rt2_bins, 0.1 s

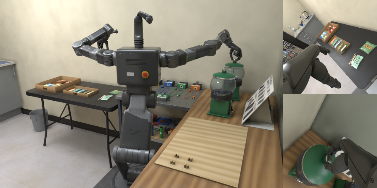R 478 -701 342, -1 0 -100, -21 -98 0, 21, tips 14 28 124, 24 64 125, 6 64 125, -10 41 57, -22 41 52. L 428 429 404, 0 0 -100, -54 -84 0, 96, tips 15 12 123, 24 -104 125, 6 -106 125, -10 -40 66, -21 -39 60. Base. Camera -1524 -365 718, 92 21 -33, 22 -98 -2

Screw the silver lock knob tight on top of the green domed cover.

0 128 128 128 128 128 132 239 127 121 131 129 131 129 128 131 129 128 128 128 128 128 128 128 128 128 128 128 128 0 128 128 128 128 128 128 128 128 128 128 128 128 128 128 128 128 128 128
